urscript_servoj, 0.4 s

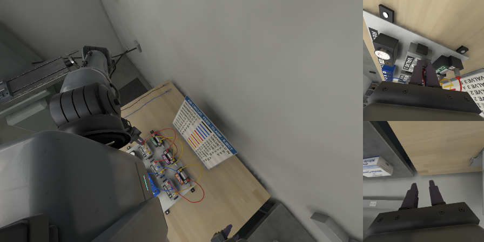R joints -49 22 -5 130 7 -38 4, 299 -277 216, 68 1 -73, -18 97 -16, 31. L joints 0 72 -111 101 34 -1 22, -1 330 71, 24 -43 -87, 87 49 0, 13. Torso joints 737. Base. Head 68 69. Camera 181 52 964, 14 34 -93, 93 -37 0
servoj([-0.8572, 0.3922, -0.0886, 2.2701, 0.1212, -0.6572, 0.0737]) # right
rq_move(172) # right
servoj([0.0034, 1.2504, -1.9348, 1.7602, 0.6021, -0.0262, 0.3844]) # left
rq_move(221) # left
set_torso([0.737])
set_base([0.000, 0.000, 0.0000])
set_head([1.1864, 1.2007])

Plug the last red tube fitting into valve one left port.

servoj([-0.8564, 0.3922, -0.0886, 2.2680, 0.1209, -0.6557, 0.0739]) # right
servoj([0.0000, 1.2540, -1.9367, 1.7593, 0.6102, -0.0088, 0.3846]) # left
rq_move(172) # left
set_base([0.000, 0.000, -0.0001])
set_head([1.1851, 1.2006])
